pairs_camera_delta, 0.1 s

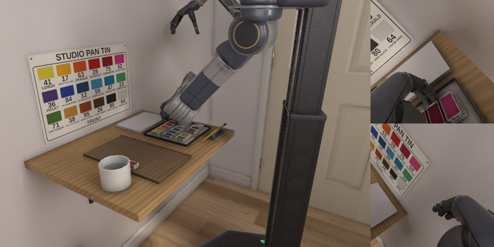R 0 -432 1304, 0 93 37, -98 -7 17, 96, tips 15 -12 123, 21 106 124, 4 106 125, -13 107 122, -28 104 102. L -63 -10 1286, -1 92 38, 85 22 -48, 36, tips 15 -19 124, 23 -70 125, 6 -70 125, -10 -42 56, -22 -41 51. Base. Camera 495, 0 -93 -37

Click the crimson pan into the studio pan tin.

R: position x=-1 y=+0 z=+0 rotation rx=+0.1 ry=+0.0 rz=+0.0 | L: position x=+0 y=-1 z=+0 rotation rx=-0.1 ry=+0.0 rz=-0.1 grip=+4 thumb thumb_x=+0 thumb_y=+1 thumb_z=+0 index index_x=+0 index_y=-3 index_z=+0 middle middle_x=+0 middle_y=-3 middle_z=+0 ring ring_x=+0 ring_y=+0 ring_z=+0 little little_x=+0 little_y=+0 little_z=+0 | base forward=+0 left=+0 turn_left=+0.0
